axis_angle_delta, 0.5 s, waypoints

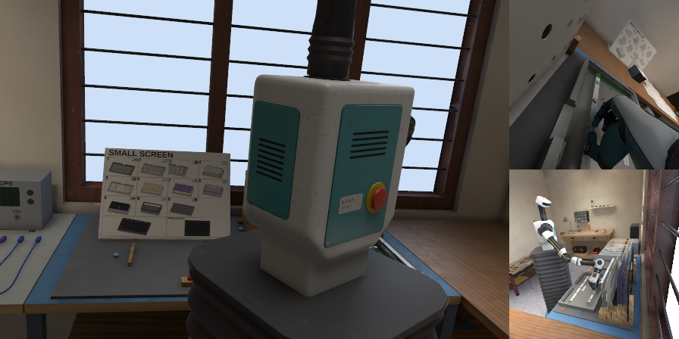R 384 -545 844, -8 -2 -100, -67 -74 7, 2, tips 18 33 108, 19 56 108, 7 44 67, -10 41 59, -21 41 54. Base. Camera -449 507 1433, 73 -64 -25, -64 -76 8

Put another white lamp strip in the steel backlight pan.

position: 0.0 0.0 -1.0; rotation: 0.00 0.88 0.48 0.5; gripper: 0.0; thumb: 0.0 0.2 -0.2; index: 0.0 -0.4 -0.2; middle: 0.0 0.0 0.0; ring: 0.0 0.0 0.0; little: 0.0 0.0 0.0
base: 0.0 0.0 0.0
